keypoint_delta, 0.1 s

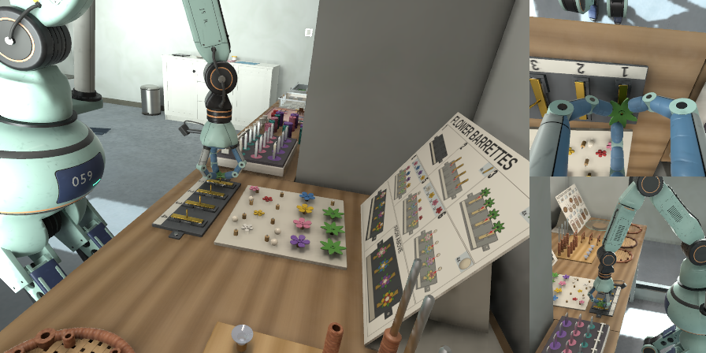R -92 349 761, 1 100 0, 63 -1 77, 28, tips 0 -17 132, 22 11 133, -22 12 132. Base. Camera 383, 3 41 91, 100 -8 0

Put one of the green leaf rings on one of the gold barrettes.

R500502500510500512491500488t500501500i493499497m506499497
